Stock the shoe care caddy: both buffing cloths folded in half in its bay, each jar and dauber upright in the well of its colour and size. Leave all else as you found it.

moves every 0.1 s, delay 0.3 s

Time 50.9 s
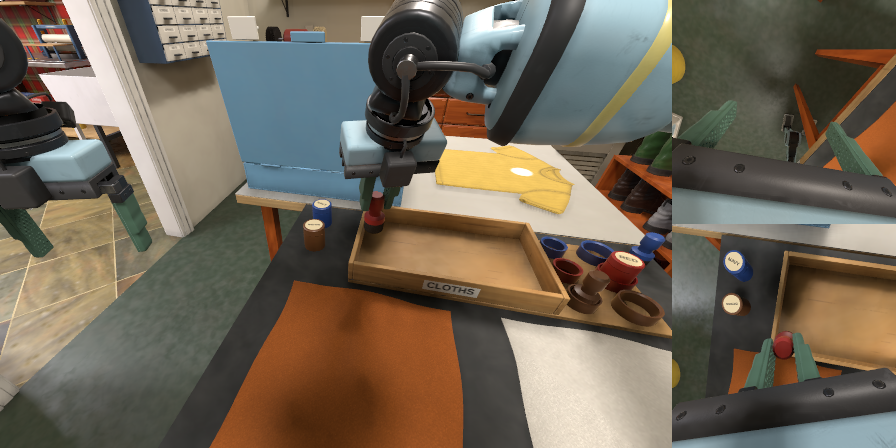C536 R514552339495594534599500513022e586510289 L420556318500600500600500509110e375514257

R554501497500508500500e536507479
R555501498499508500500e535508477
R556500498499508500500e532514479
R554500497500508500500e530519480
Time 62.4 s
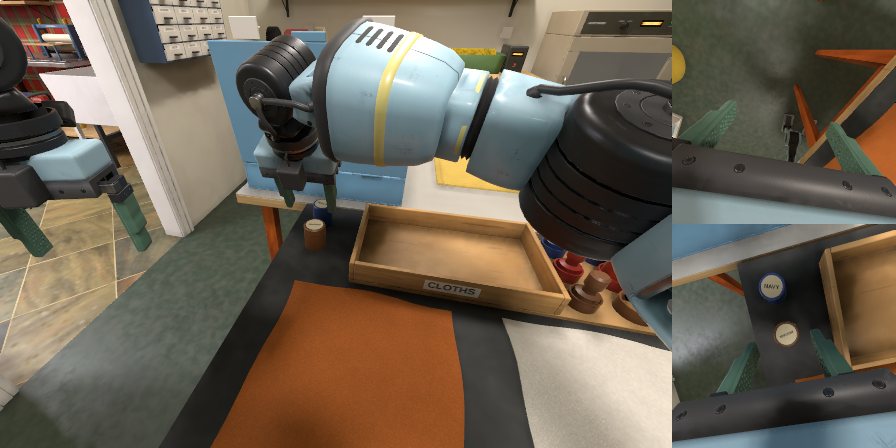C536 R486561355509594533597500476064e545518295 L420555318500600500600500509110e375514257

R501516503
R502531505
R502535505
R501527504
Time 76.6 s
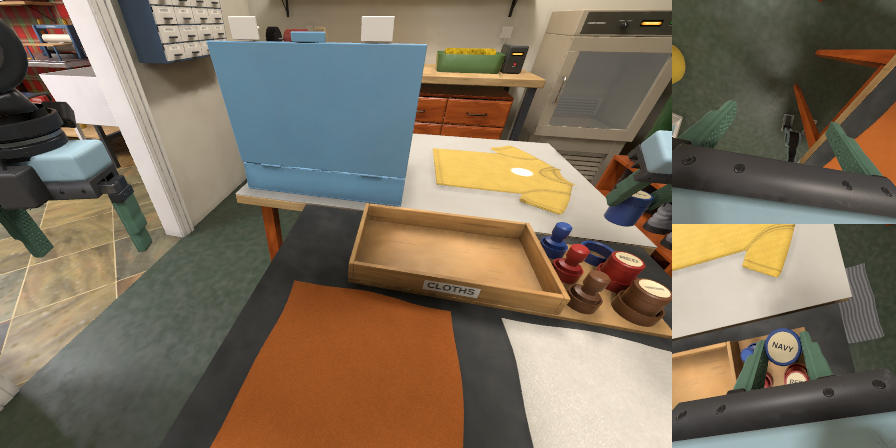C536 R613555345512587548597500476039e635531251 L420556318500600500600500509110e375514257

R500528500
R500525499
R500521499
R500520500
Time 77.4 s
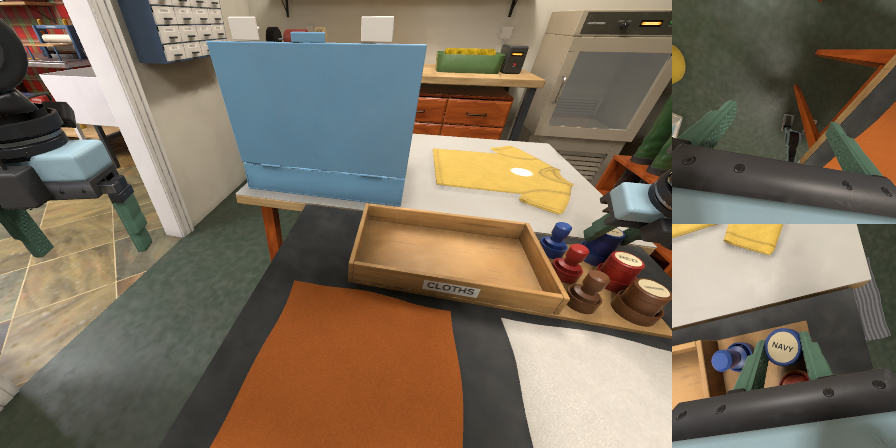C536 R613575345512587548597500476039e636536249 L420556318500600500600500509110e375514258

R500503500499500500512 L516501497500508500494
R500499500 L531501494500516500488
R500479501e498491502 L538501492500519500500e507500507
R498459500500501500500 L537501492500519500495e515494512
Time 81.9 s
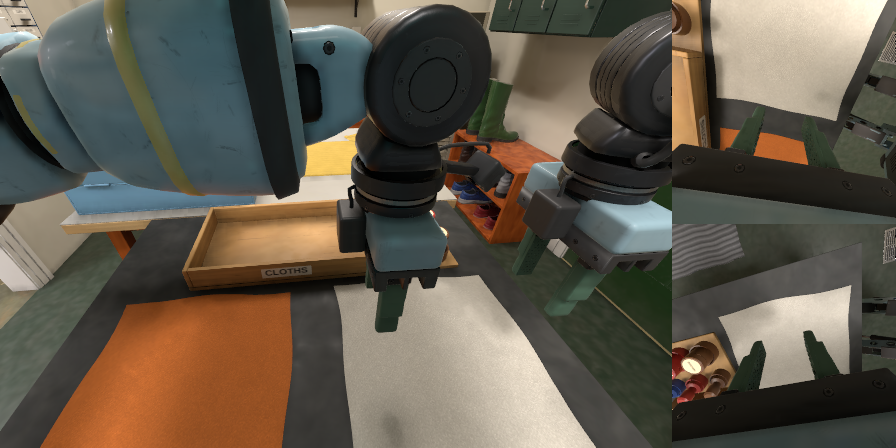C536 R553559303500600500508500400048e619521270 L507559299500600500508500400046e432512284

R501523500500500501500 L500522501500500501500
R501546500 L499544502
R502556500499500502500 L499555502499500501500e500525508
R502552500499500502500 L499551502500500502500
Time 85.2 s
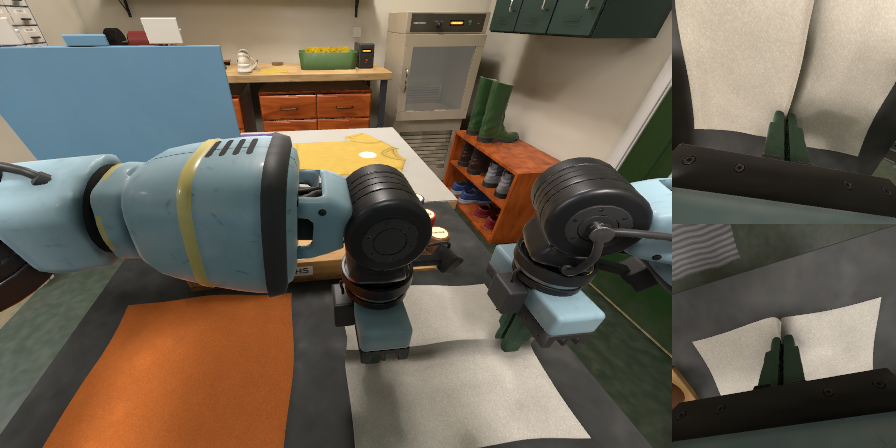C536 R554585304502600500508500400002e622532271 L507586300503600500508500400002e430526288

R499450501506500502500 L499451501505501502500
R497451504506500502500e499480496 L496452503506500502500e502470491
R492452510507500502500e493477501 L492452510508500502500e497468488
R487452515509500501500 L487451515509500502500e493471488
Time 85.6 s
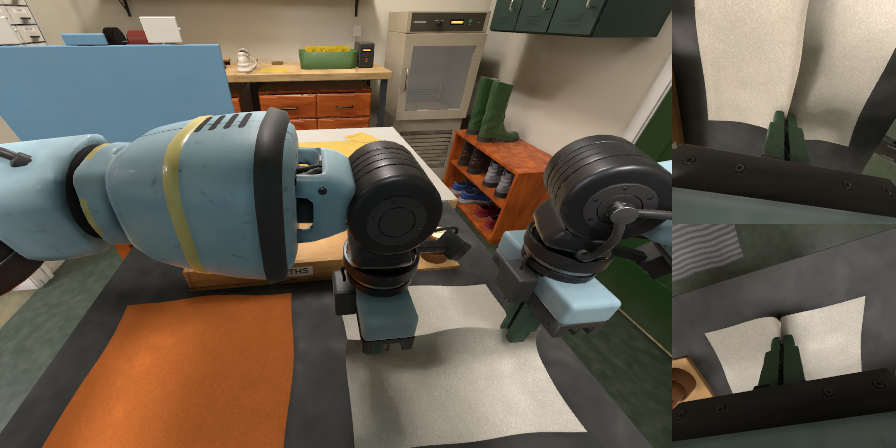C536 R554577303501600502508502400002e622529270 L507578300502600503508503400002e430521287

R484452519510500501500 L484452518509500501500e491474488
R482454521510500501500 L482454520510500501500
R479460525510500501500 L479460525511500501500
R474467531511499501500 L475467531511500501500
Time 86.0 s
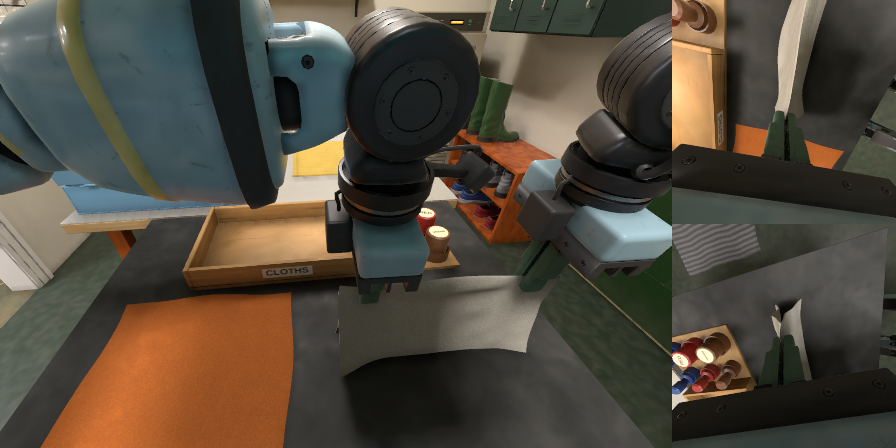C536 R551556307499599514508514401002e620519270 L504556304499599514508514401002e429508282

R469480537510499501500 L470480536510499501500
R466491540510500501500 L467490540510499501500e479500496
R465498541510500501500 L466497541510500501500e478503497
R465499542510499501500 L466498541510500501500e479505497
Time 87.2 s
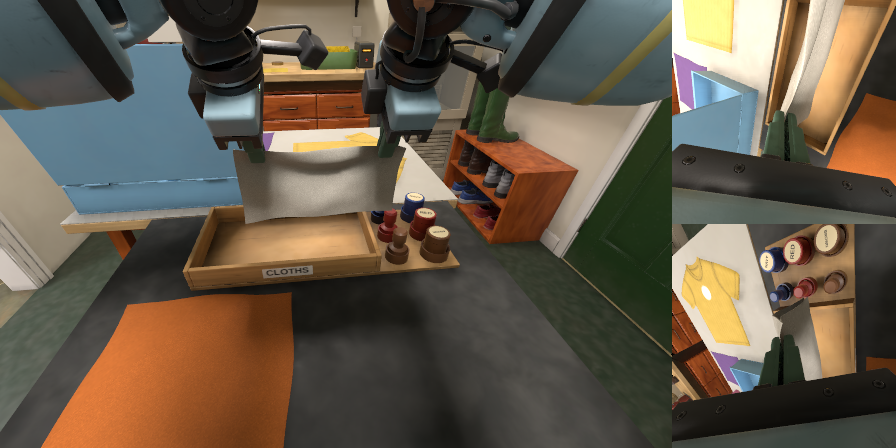C536 R514536353495586551508552415002e581508289 L466537349495585552508552415002e408506277

R476514528 L477512528
R477513527 L478511526501500500500
R486508517 L486507516
R496503506 L496502505
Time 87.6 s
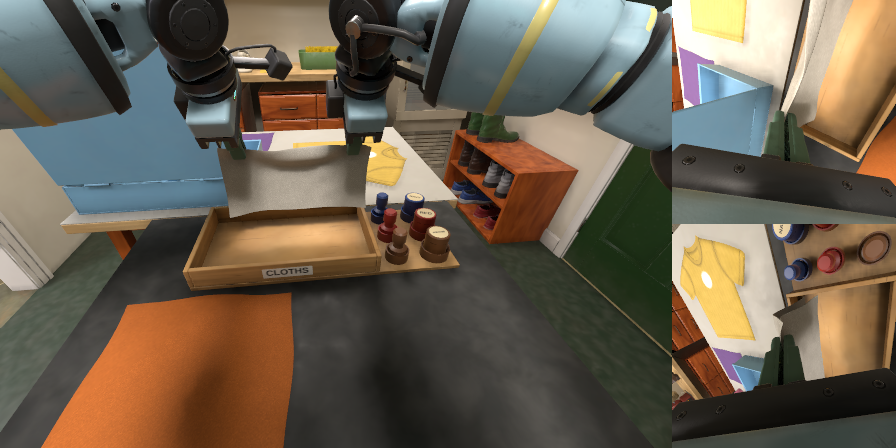C536 R504540364495585552508552415002e566512294 L457541360495585552508552415002e406511278

L501499500
hold
hold
hold
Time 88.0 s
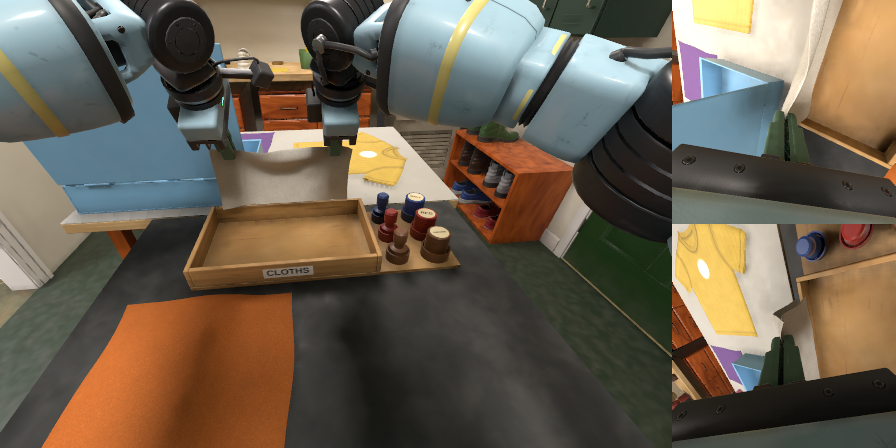C536 R497544373495585552508553415002e556514295 L449544369495585553508553415002e407514280

hold
hold
hold
hold
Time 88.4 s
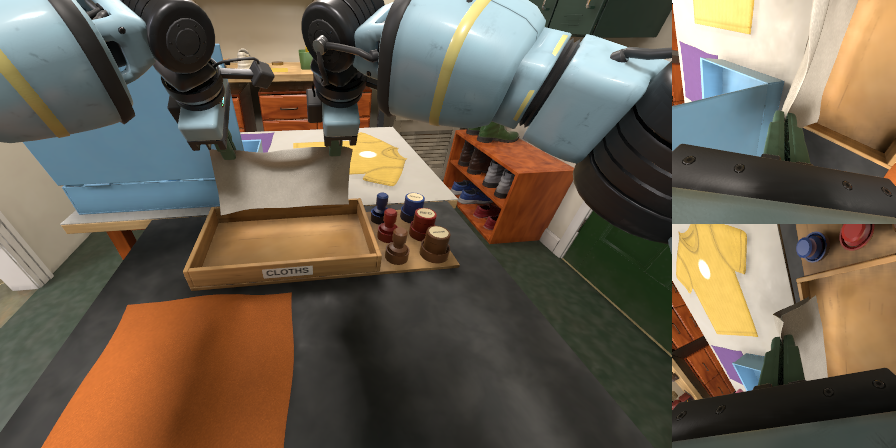C536 R497544373495585553508553416002e556514295 L449544369495585553508553416002e407514280

hold
hold
hold
hold
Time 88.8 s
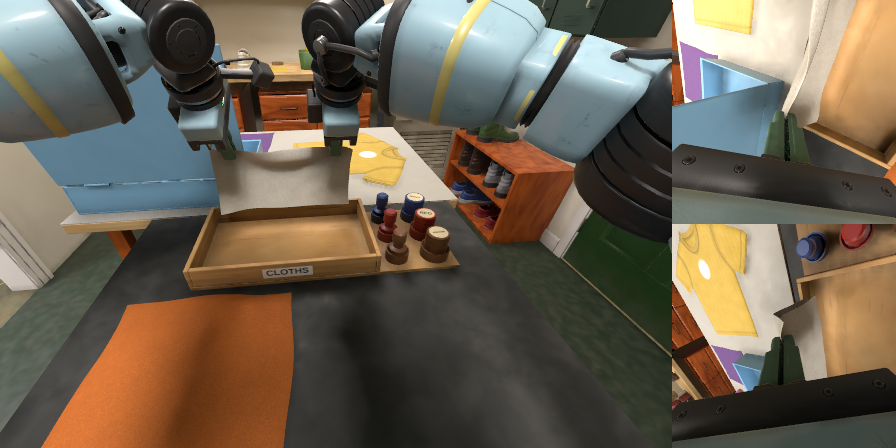C536 R497544373495585553508553416002e556514295 L449544369495585553508553416002e407514280

hold
R499514500 L500514500
R500528500 L500528500e494509501
R501533496 L500532496
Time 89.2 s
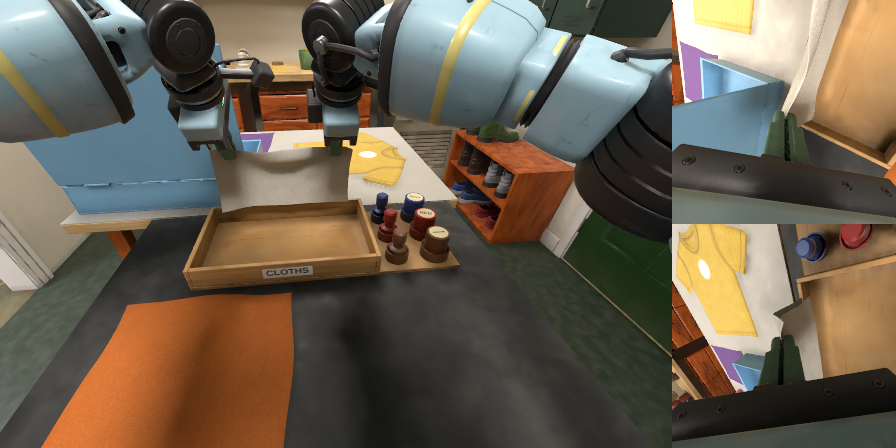C536 R497544373495585553508553416002e556514295 L449544369495585553508553416002e407514280

R502527489 L501526489
R502520481 L502521481
R502517477 L502518477
R503516476498500500500 L502516475498500500500
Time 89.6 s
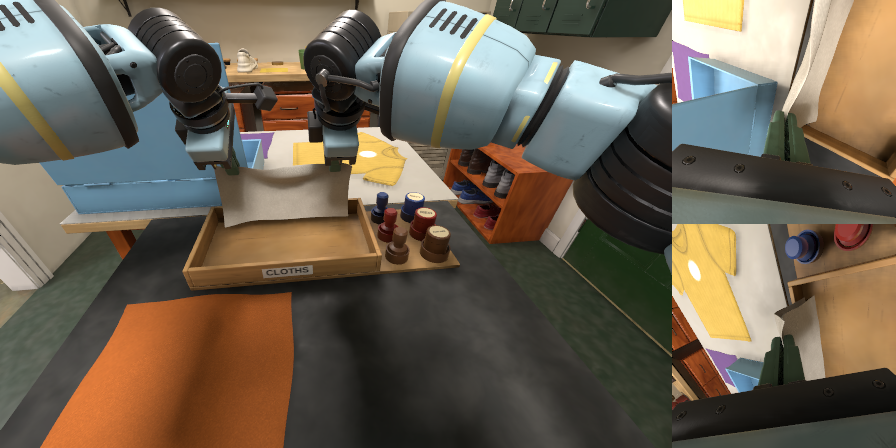C536 R497553372495585553508553415002e559518296 L449553368495585553508553416002e404517280

R503517475496500499500 L502517475496500500500
R503518476496500499500 L503518476495500499500
R502519476496500500500 L503519476495500499500e491503496
R503520478496500500500 L502520478496500500500e492502496
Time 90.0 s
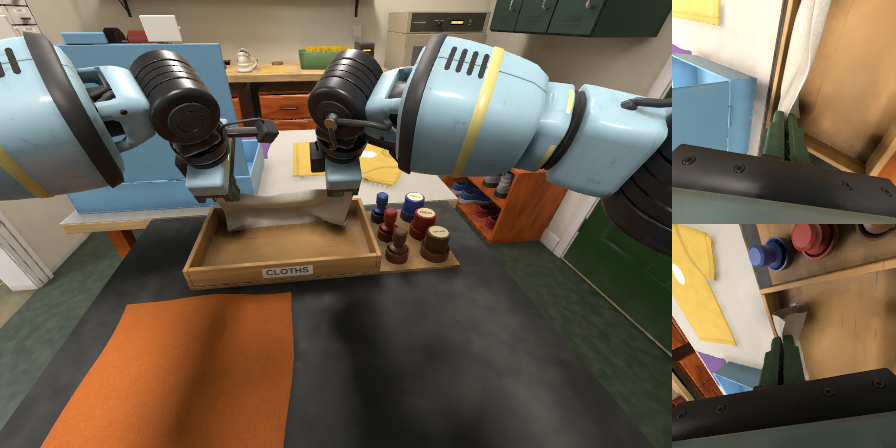C536 R498561363495585552508552415002e566520297 L450561359495585552508553415002e397520278

R502521479496500499500 L502521480497500500500
R502524481496500499500 L501524481497500500500
R501523484 L501523483497500500500
R501514490 L501515490
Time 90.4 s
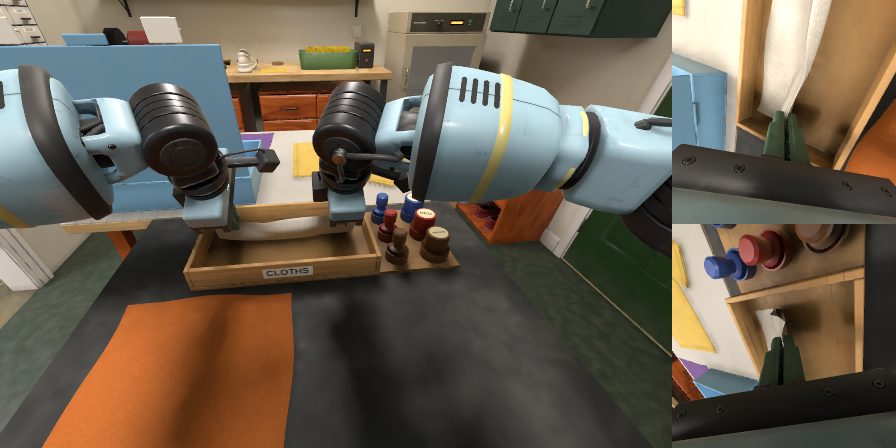C536 R499568355495588548508548413002e571523297 L451569350496588548509548413002e393522276

R501504496499500500500
hold
hold
hold
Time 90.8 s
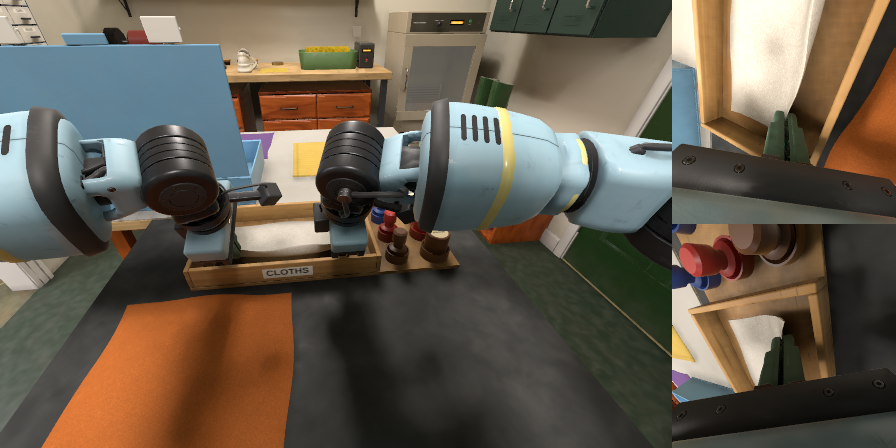C536 R499578347496590544509544411002e574526297 L452578342495590544509544411002e391525275

hold
R500500500500500500516 L500500500500500500516
hold
hold
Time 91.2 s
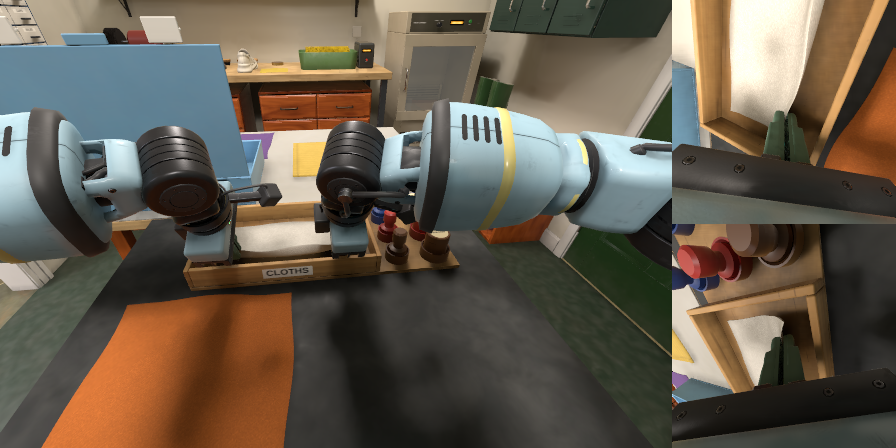C536 R499578347496590544509544410002e574526297 L452578342495590544508544411002e391525275

hold
R500494498 L500493497
R500482494 L501481494
R501469490498500500500e503481495 L501469490498500499500
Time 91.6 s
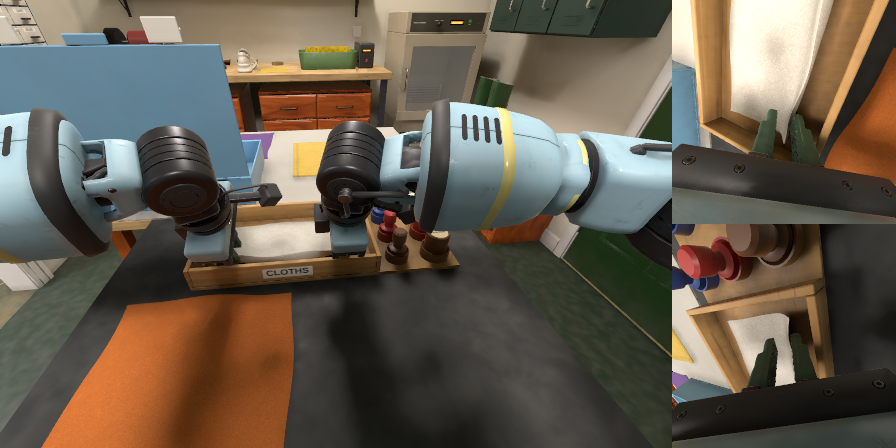C536 R499578347496590544509544410018e574526297 L452578342496590544508544411018e391525275

R502461488495500499500 L501461487494500499500e502479495
R497464481491500499504 L497465481491500499504e498480492
R488474469489500499500 L490474470489501499500e490486488
R481487460488500499508 L482488461488501499509
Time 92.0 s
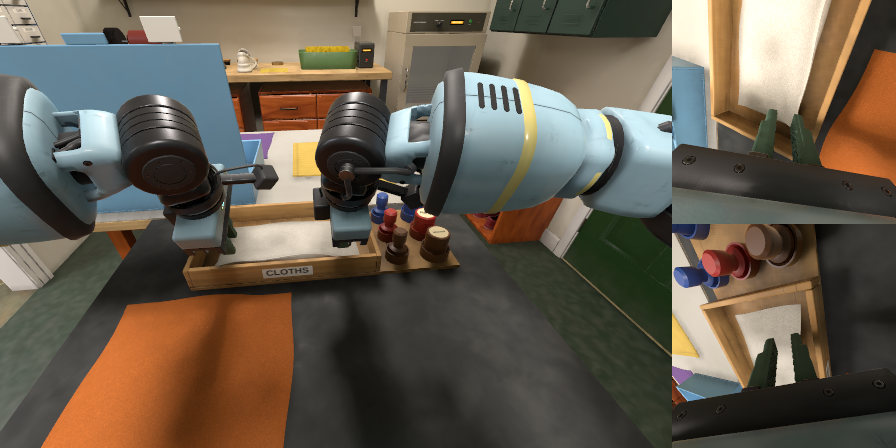C536 R500569344496591542509542410018e574522296 L452569339496591542509542410018e390522274

R476498456489501499500 L477498457489500499500
R475506455489501498506 L475506456489500499506
R474508454490501499500 L475508455489501500500e473505477
R474507454490500499506 L475508455490501500506e473504474
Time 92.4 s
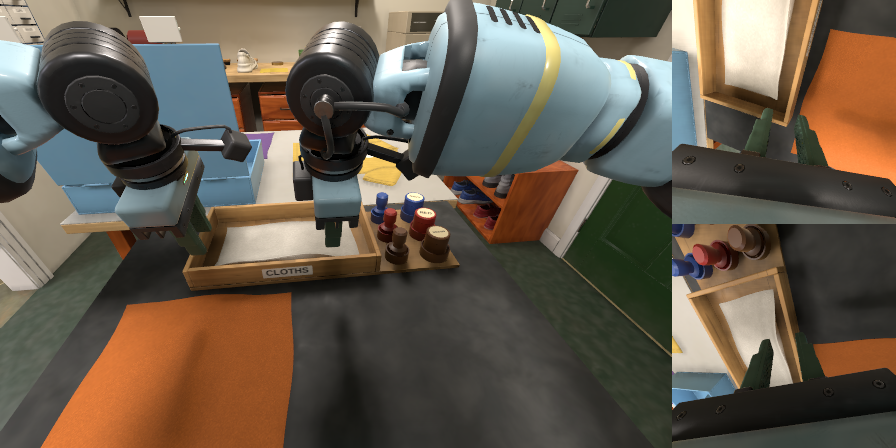C536 R494559330497596527509527404029e570515295 L447560326498596528508528404028e386516269

R476507454490500499500 L476507456490500499500
R475507454490501499505 L476507455489500499506
R475506455490501499500 L476507455489501499500
R480505464492500499500 L480506465492501500500
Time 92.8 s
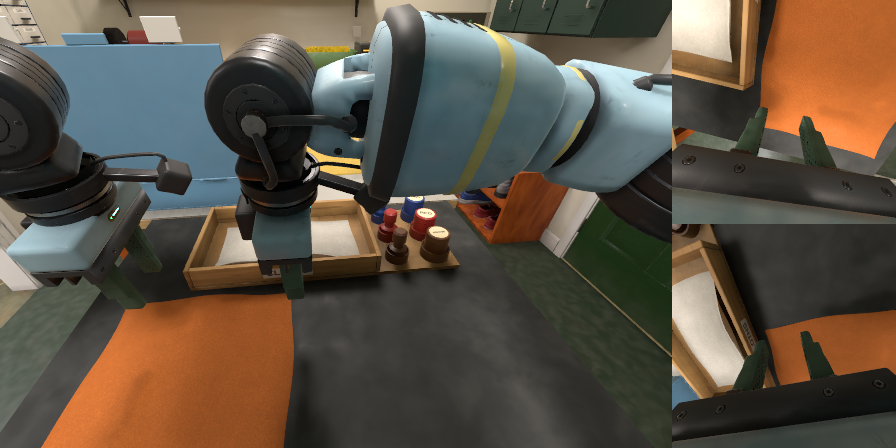C536 R483562310499599513509513401041e560516295 L437562307499599513508513401040e375518260

R490502482496500500500 L490504482496500500500
hold
hold
hold
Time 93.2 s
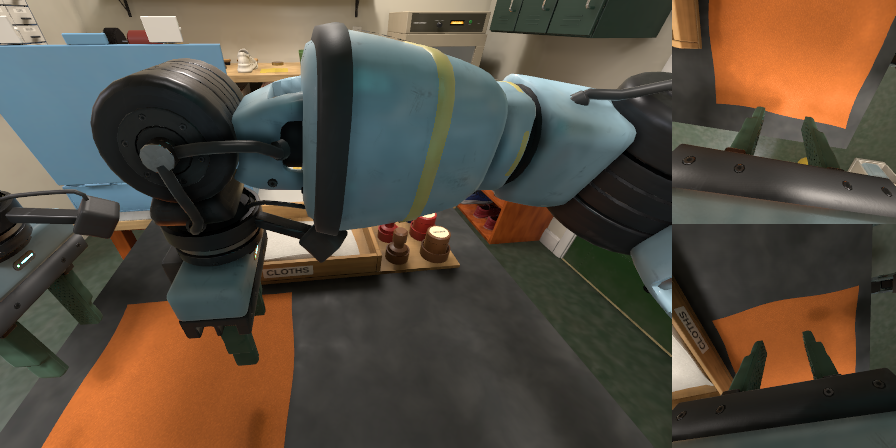C536 R474565294500600501508501400046e550517295 L428565291500600501507501400046e365522249

hold
hold
L499500500
R499500500
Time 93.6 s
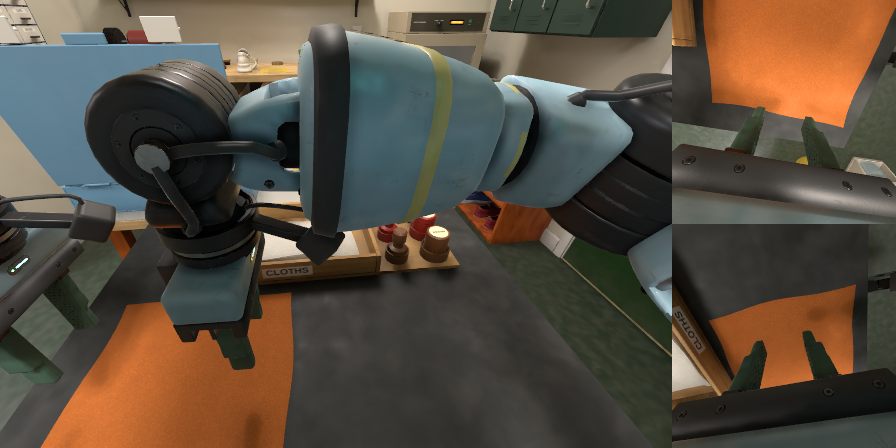C536 R474565294500600500508500400046e550517295 L428565290500600500507500400046e365522248

L499500500
hold
hold
R502519502 L499519501499500501500e500503501
R503538503499500501500 L499538502
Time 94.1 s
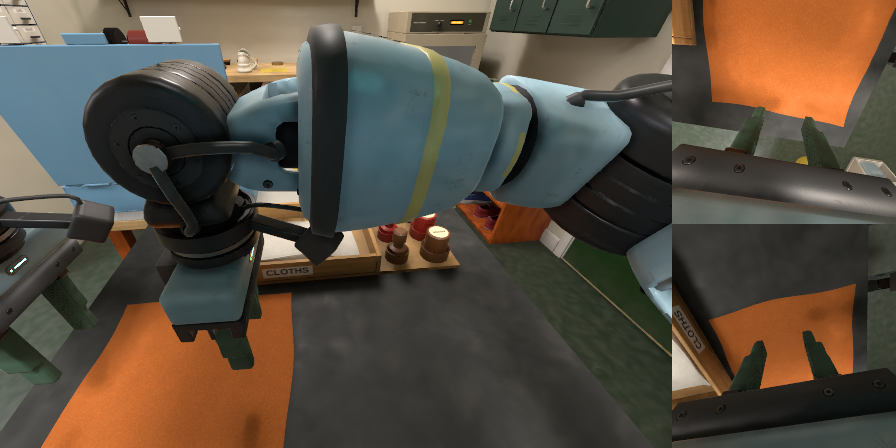C536 R473565294500600500508500400046e549517295 L428565290500600500507500400046e365523248

R504544504499499502500e509522507 L499544502499499501500
R503539504e507518505 L499539501500499501500e500508502
R502529501500500501500 L500529500500500501500e500510503
R501519500 L500518500e500511503
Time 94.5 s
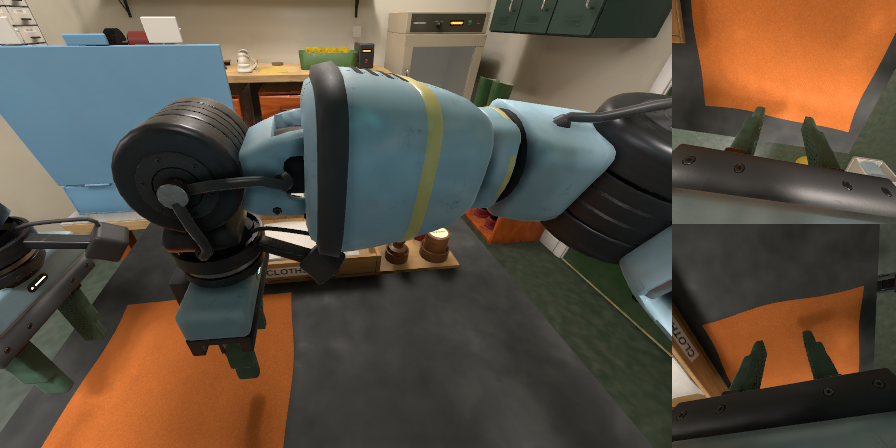C536 R474573294499600500508500400046e550522297 L427573291499600499507500400046e364525248

R500508500 Le499507501
L499505500
hold
hold
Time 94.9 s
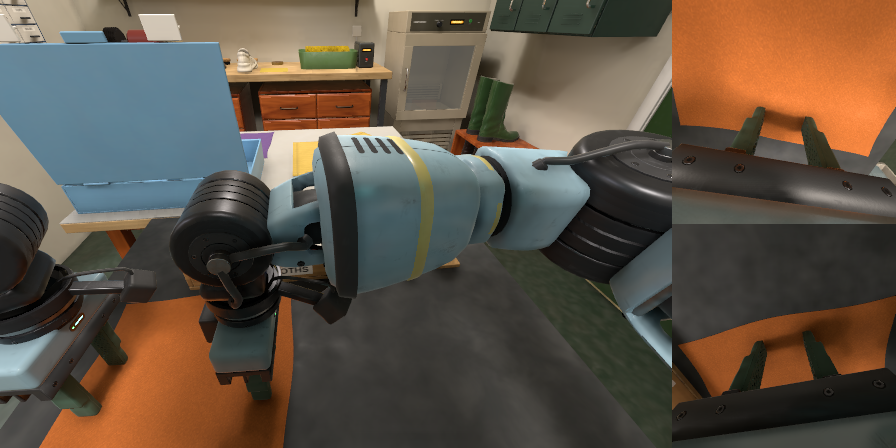C536 R475584295497600499508500400045e552527298 L427585291498600499508499400045e364529249

R500506501499500499490 L499506500499500500490
R500506501499500498490 L499506500499500499490
R500505500499500498490 L499506500499500498490
R500505499499500498490 L499506500499500498490
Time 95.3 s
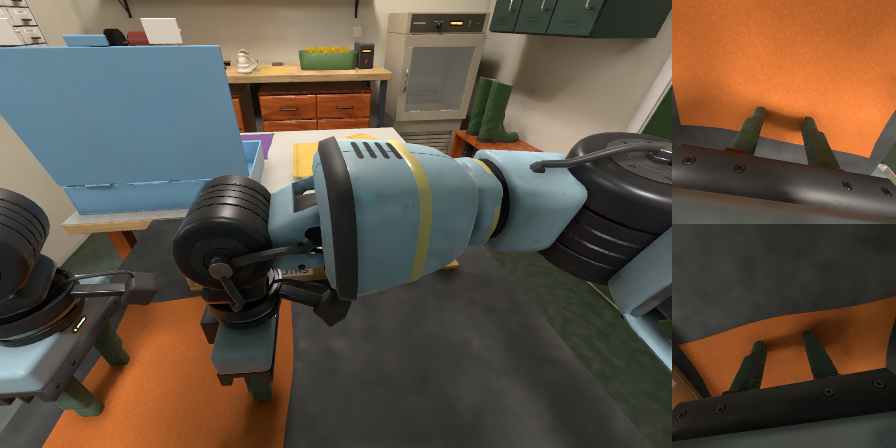C536 R475585296497600500508500400045e552528298 L427586291498600500508500400046e364530250

R500504499499500498490 L499505499499500499490
R500504499499500498490 L499504499499500499490
R500503499500500498490 L500503499499500498490
R500502499500499498491 L500503499499500498490
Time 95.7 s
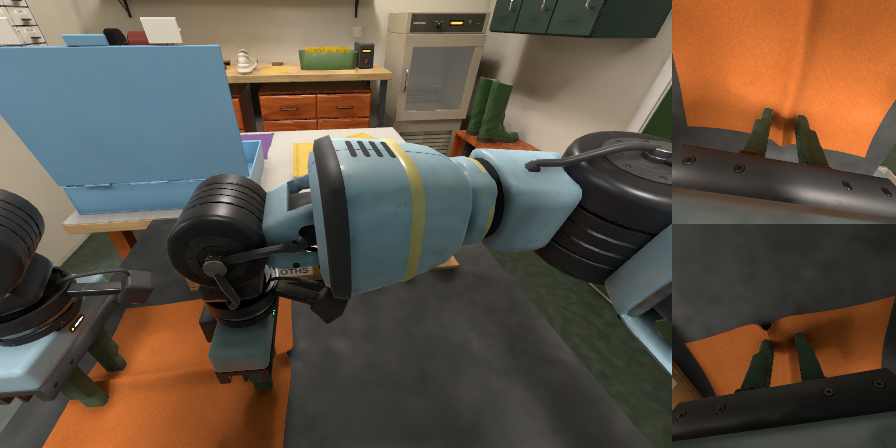C536 R475585296500600500508500400028e551527298 L427586291500600500508500400029e363531249

R500501499499499499495 L499502499499500499494
R500500499499500499495 L499501499499500499495
hold
hold
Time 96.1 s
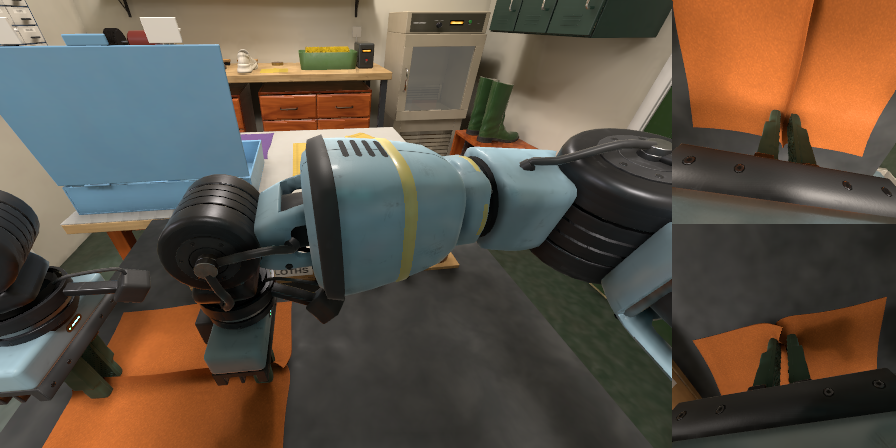C536 R475585296502600500508500400010e550527298 L427585291502600500508500400011e363531248

hold
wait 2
R500481500502500501500 L500481500502500501500
R501460501504500502500 L500461500504500502500
R501450502506500502500 L500450501506500503495e504477498
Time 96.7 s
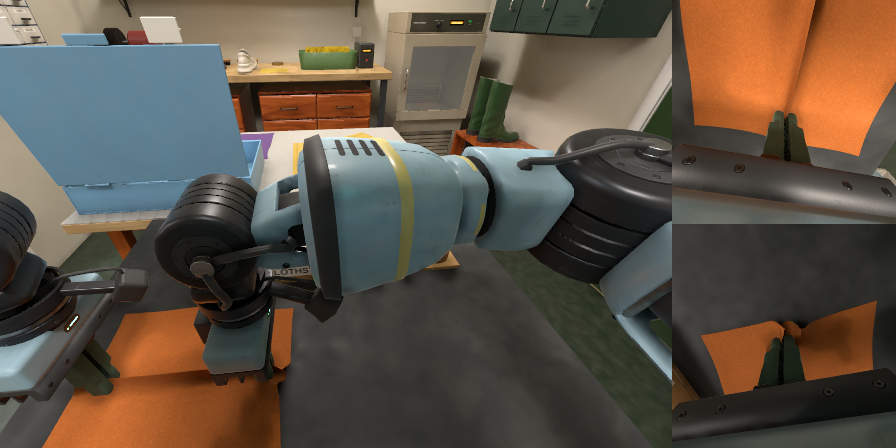C536 R475585295503600499508499400003e549527298 L427585291503600500508499400003e362531247

R502451505506500502500 L501451504506500503500e504477499
R503451511507500502500 L502451511507499502500e508478503
R505451518509500501500 L505451518509499501500e509479505
R507452522510500500500 L506451522510500501500e512478507
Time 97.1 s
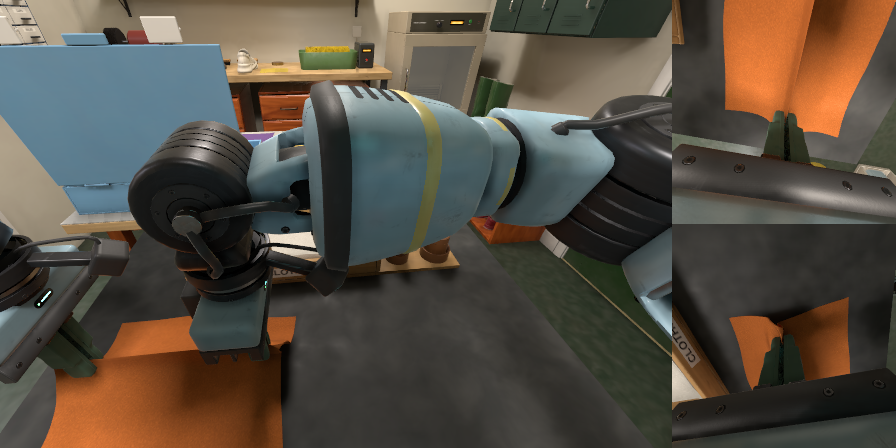C536 R475571296500600505508505400003e551519296 L427572291501600505508505400002e363525247

R507453525511500500500 L507453524511500501500e513479508
R509459533511500501500 L509459532511500501500e516481512
R511468540512500501500 L511468540512500501500e519484516
R513481548512500501500 L513481548512500501500e520491520
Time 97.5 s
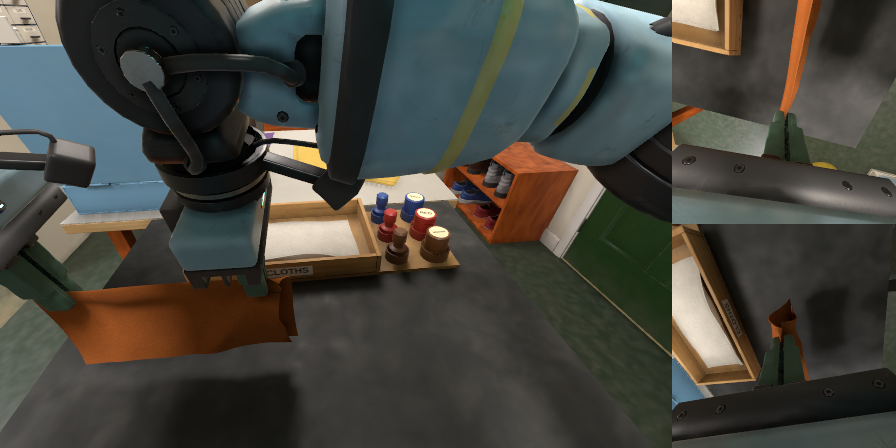C536 R477550302498599517508517402003e553508292 L429551298499598517508517402002e367516248

R514493551511500501500 L514492551512499501500e520495521
R514498554511499501500 L515498554511499501500e522496522
R515499554511499501500 L515500553511499501500
R515501554511499501500 L515501554512500501500
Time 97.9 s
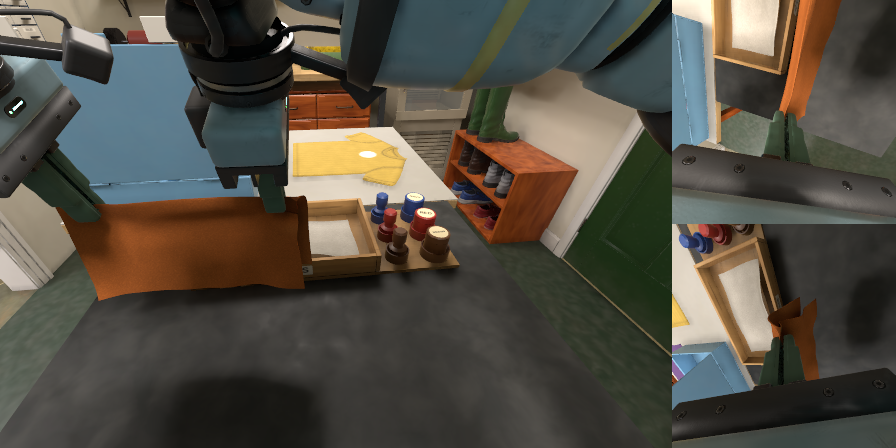C536 R481536318497594533508534406003e557502289 L434537314498594533508533406002e375509255

R514503552510500501500 L515503553511500501500
R512506546507500501500 L513507547507500501500
R511510541 L511510541e524503518
R510513537 L510513537
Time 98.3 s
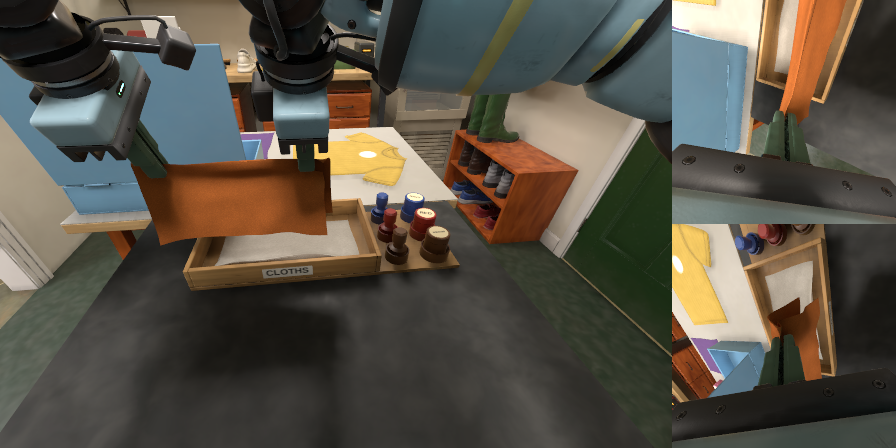C536 R488535341495588548509548413003e561505291 L440536337496588547508548412002e385509265

R509514536 L510514536
R509514536 L510516536
R509514533 L510515534
R506509520 L506510521
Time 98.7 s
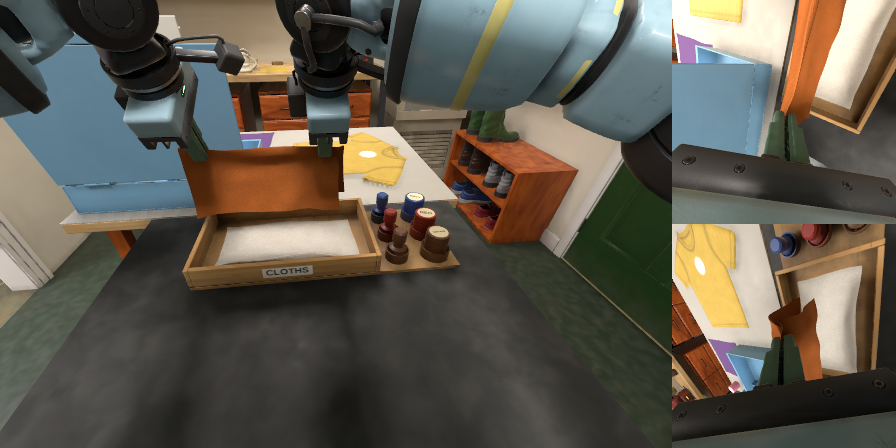C536 R493539359495585553508553415003e560510293 L445539355495585552508552415002e396510273

R501503507 L502503507
hold
hold
hold
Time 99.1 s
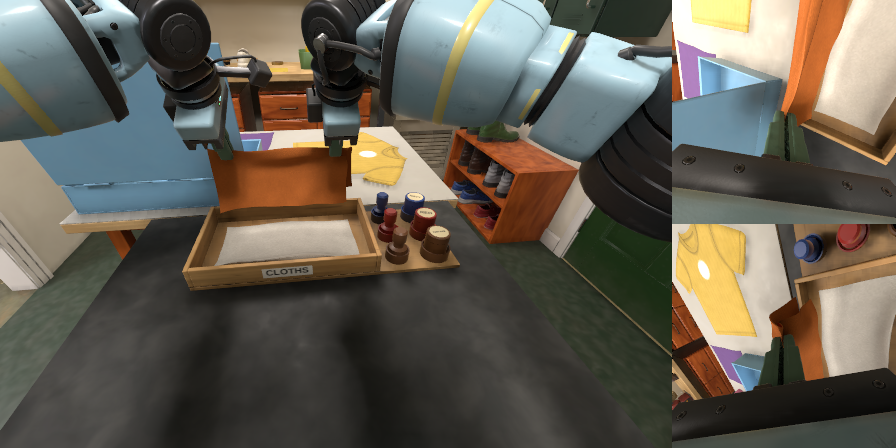C536 R497544372495585553508553415003e557514295 L449544367495585552508552415002e406514279

hold
L500501500
hold
hold
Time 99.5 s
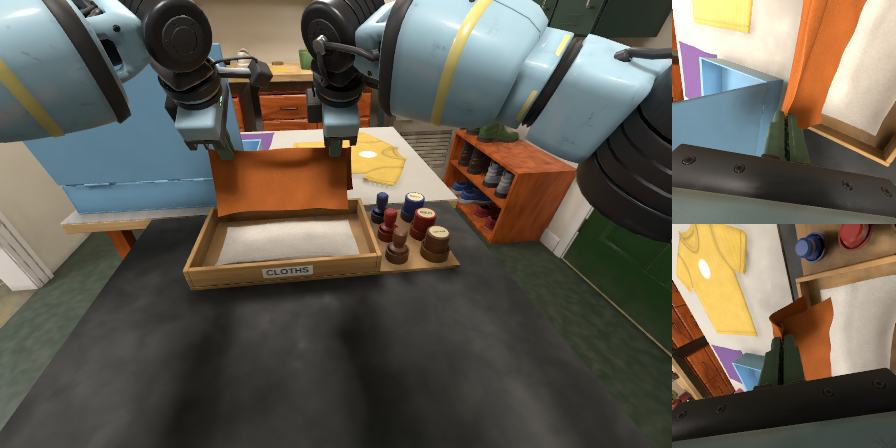C536 R497544373495585553508553416003e556514295 L449544368495585553508553415002e406514280

hold
hold
hold
hold
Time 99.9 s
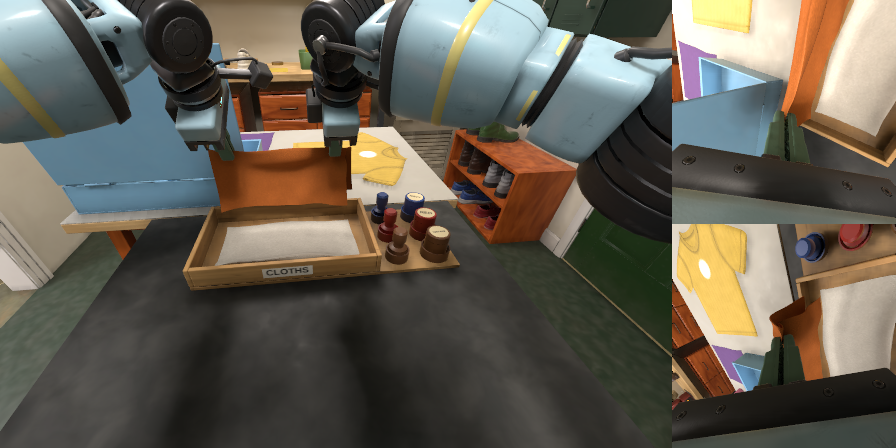C536 R497544373495585553508553416003e556514295 L449544368495585553508553415002e406514280

hold
hold
hold
hold
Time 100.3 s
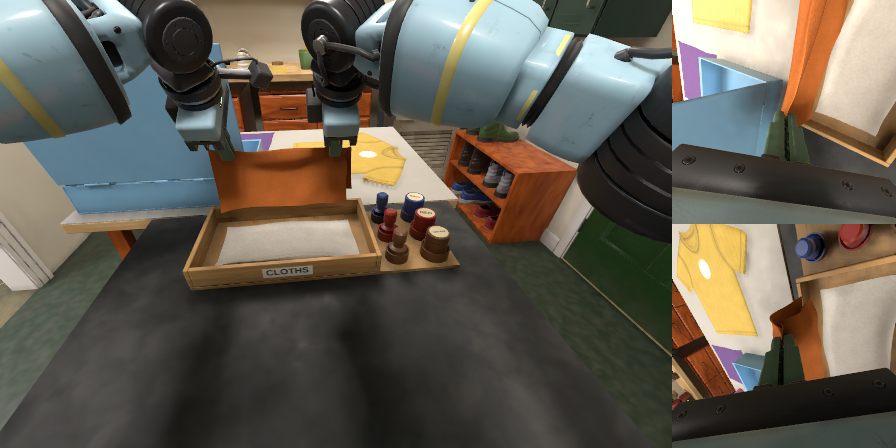C536 R497544373495585553508553416003e556514295 L449544368495585553508553415002e406514280

hold
R500513503 L500513503
R500526504 L500526504
R500531498 L500530499e492509500
